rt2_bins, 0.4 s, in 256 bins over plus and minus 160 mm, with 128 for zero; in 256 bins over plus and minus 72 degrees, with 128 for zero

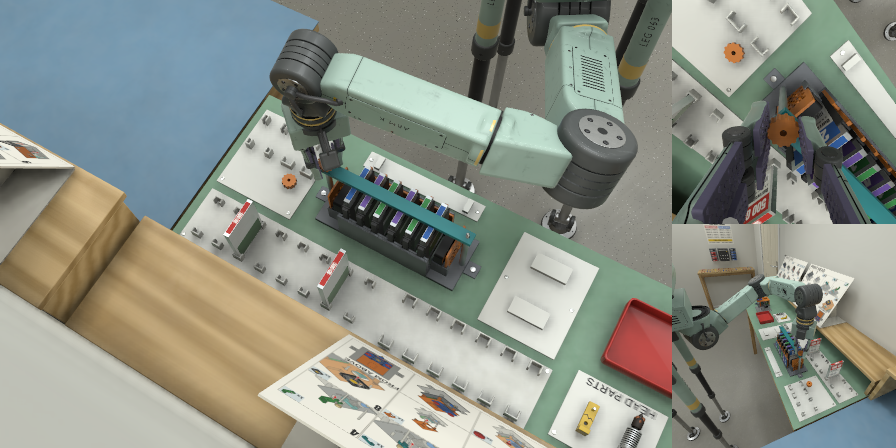R 577 -266 142, 0 1 -100, -62 78 1, 23. Base. Camera 1029 35 1146, -33 -22 -92, -39 92 -9

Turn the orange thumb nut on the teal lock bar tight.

0 128 128 128 128 127 45 254 128 128 128
